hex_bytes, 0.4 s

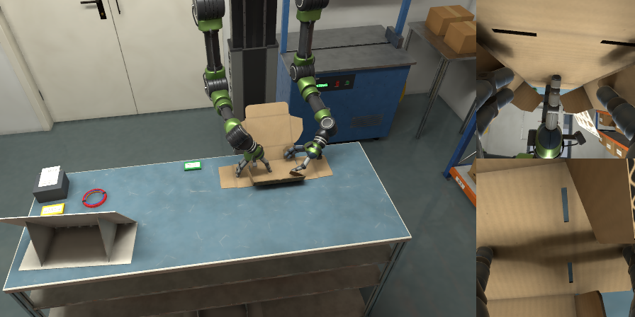R 40 1239 1207, 0 100 -1, -99 0 -12, 126, tips 0 -75 146, 12 76 146, -12 76 146. L 212 1213 1234, -81 57 -12, 15 0 -99, 84, tips 0 51 146, 12 -49 147, -12 -51 147. Base. Camera 2055, -2 69 72, 100 3 0

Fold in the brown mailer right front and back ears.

8008008008008008001068007E47FD8008127F58008127F58D68044CB8008008004838008138018007DC8018007E4800800800800
